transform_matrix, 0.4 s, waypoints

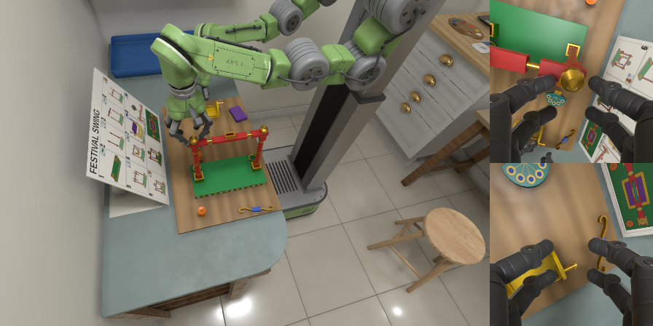R 535 -74 119, 33 9 -94, 89 -37 28, 34, tips 18 -25 146, 18 25 147, -18 25 146, -18 -25 146. L 566 209 263, -1 0 -100, 98 22 0, 32, tips 19 24 146, 18 -24 146, -18 -23 146, -18 24 146. Base. Camera 579 673 813, -21 -51 -84, -96 27 8
right matrix: 0.321 0.888 0.330 0.535 0.926 -0.368 0.090 -0.074 0.201 0.276 -0.940 0.119; gripper: 0.034; thumb: 0.018 -0.025 0.146; index: 0.018 0.025 0.147; middle: -0.018 0.025 0.146; ring: -0.018 -0.025 0.146
left matrix: -0.215 0.977 -0.006 0.566 0.977 0.215 0.004 0.209 0.005 -0.005 -1.000 0.263; gripper: 0.032; thumb: 0.019 0.024 0.146; index: 0.018 -0.024 0.146; middle: -0.018 -0.023 0.146; ring: -0.018 0.024 0.146
base: 0.000 0.000 0.000

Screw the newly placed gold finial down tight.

right matrix: 0.321 0.888 0.330 0.535 0.926 -0.368 0.090 -0.073 0.201 0.276 -0.940 0.119; index: 0.018 0.025 0.146; middle: -0.018 0.024 0.146; ring: -0.018 -0.024 0.146
left matrix: -0.887 0.462 -0.004 0.577 0.462 0.887 0.001 0.219 0.004 -0.001 -1.000 0.264; gripper: 0.033; index: 0.018 -0.025 0.146; middle: -0.018 -0.022 0.146; ring: -0.018 0.023 0.146
